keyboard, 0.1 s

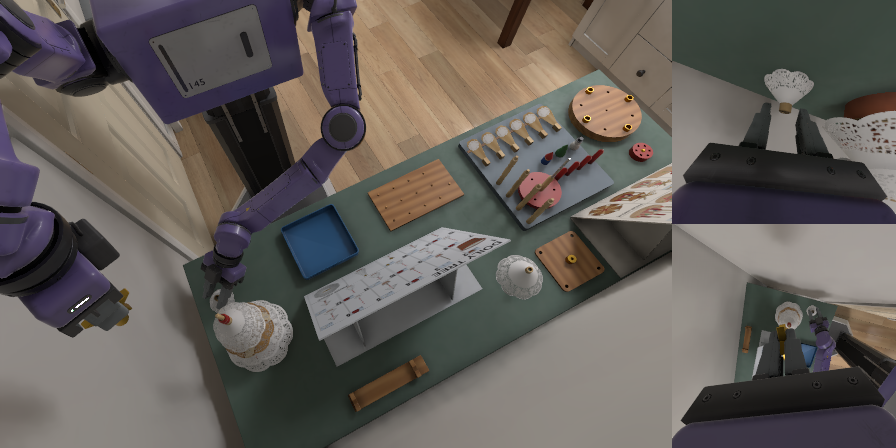R -266 386 70, -13 98 -15, -77 0 63, 10. L -358 925 194, -40 71 -58, 83 0 -56, 36. Camera 973, -5 92 39, 100 6 0

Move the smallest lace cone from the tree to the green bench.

R> x10 L> d1 r1 w1
